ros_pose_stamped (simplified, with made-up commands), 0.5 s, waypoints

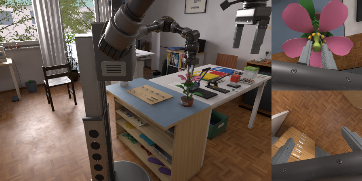R 532 -343 591, 0 0 -100, 0 100 0, 110. L 552 390 283, 0 -1 -100, 98 18 0, 23. Base. Camera 196 -957 681, -6 92 -38, 100 5 -2
right_pose: {position: {x: 0.5324, y: -0.3433, z: 0.5905}, orientation: {x: 0.000, y: -1.000, z: 0.000, w: 0.001}}
right_gripper: {position: 0.1100}
left_pose: {position: {x: 0.5522, y: 0.3902, z: 0.2833}, orientation: {x: 0.640, y: 0.768, z: -0.002, w: 0.003}}
left_gripper: {position: 0.0232}
base: {forward: 0.0000, left: 0.0000, turn_left: 0.000}

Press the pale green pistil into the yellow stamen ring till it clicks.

right_pose: {position: {x: 0.5313, y: -0.3446, z: 0.5902}, orientation: {x: -0.001, y: -1.000, z: 0.000, w: 0.000}}
left_pose: {position: {x: 0.5514, y: 0.3900, z: 0.2909}, orientation: {x: 0.640, y: 0.768, z: -0.004, w: -0.001}}
left_gripper: {position: 0.0504}
base: {forward: 0.0000, left: 0.0000, turn_left: 0.001}
